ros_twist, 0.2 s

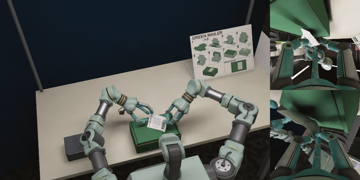R 471 -152 139, -30 74 -60, -89 -45 -11, 0, tips 0 -1 144, 10 -4 145, 6 8 141. L 556 -69 137, -36 -74 -57, 90 -12 -42, 40, tips 0 28 147, 24 -14 146, -24 -14 146. Base. Camera -491 229 1409, 69 -16 -70, -26 -96 -4

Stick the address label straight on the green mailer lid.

right_twist: {linear: {x: 0.000, y: 0.000, z: 0.000}, angular: {x: 0.00, y: 0.00, z: 0.00}}
right_gripper: {position: 0.000}
right_thumb: {thumb_x: 0.000, thumb_y: 0.000, thumb_z: 0.000}
right_index: {index_x: 0.000, index_y: 0.000, index_z: 0.000}
right_middle: {middle_x: 0.000, middle_y: 0.000, middle_z: 0.000}
left_twist: {linear: {x: -0.018, y: -0.041, z: -0.033}, angular: {x: 0.00, y: 0.00, z: 0.00}}
left_gripper: {position: 0.040}
left_thumb: {thumb_x: 0.000, thumb_y: 0.000, thumb_z: 0.000}
left_index: {index_x: 0.000, index_y: 0.000, index_z: 0.000}
left_middle: {middle_x: 0.000, middle_y: 0.000, middle_z: 0.000}
cmd_vel: {linear: {x: 0.000, y: 0.000}, angular: {z: 0.00}}
